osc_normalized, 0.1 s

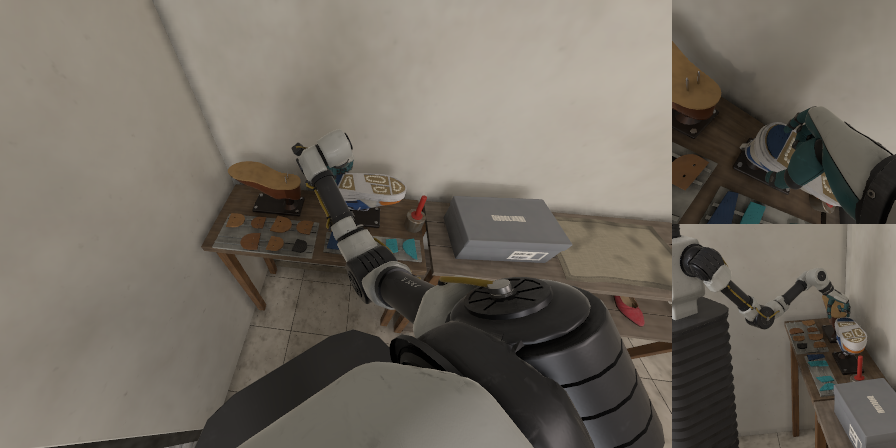R 591 -343 214, 1 0 -100, 80 -61 1, 47, tips 15 4 124, 15 89 125, 7 43 74, -10 40 66, -21 39 59. Base. Head -30 52. Camera 59 -41 754, 54 -31 -79, -50 -87 0

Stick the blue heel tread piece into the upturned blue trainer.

[-0.014, 0.010, -0.012, 0.000, 0.000, 0.000, 0.02, 0.000, 0.000, 0.000, 0.000, 0.000, 0.000, 0.000, 0.000, 0.000, 0.000, 0.000, 0.000, 0.000, 0.000, 0.000, 0.000, 0.000, 0.000, 0.000, 0.000]
